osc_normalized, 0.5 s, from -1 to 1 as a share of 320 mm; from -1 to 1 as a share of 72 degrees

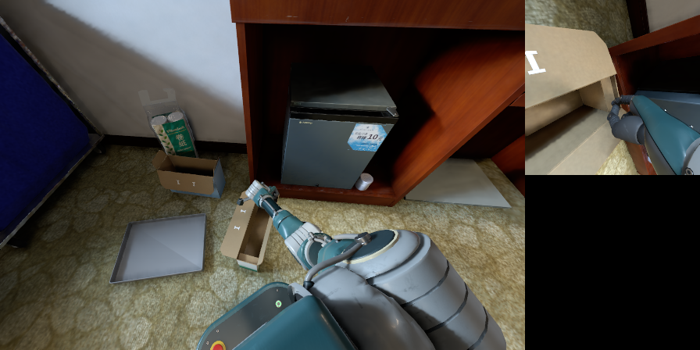R 483 -340 162, -48 -31 -82, 83 -47 -31, 0, tips 33 78 94, 29 110 121, 5 40 64, -10 38 59, -22 38 55. Base. Head -32 52. Camera 116 -42 1009, 52 -32 -79, -53 -85 0

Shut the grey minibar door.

[-0.077, -0.083, -0.001, 0.002, 0.003, -0.067, 1.00, 0.000, 0.000, 0.000, 0.000, 0.000, 0.000, 0.000, 0.000, 0.000, 0.000, 0.000, 0.000, 0.000, 0.000, 0.000, 0.000, 0.000, 0.000, 0.000, 0.000]
